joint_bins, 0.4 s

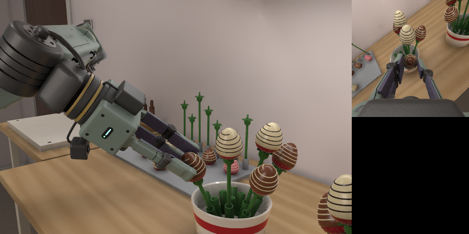R joints 2 114 76 123 114 100 100, 532 -426 179, 73 -31 -61, -57 -77 -28, 31. Torso joints 612. Base. Camera 241 -784 358, 60 76 -24, 78 -62 -1

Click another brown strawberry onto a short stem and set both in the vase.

127 126 131 129 131 126 127 57 128 128 128 128
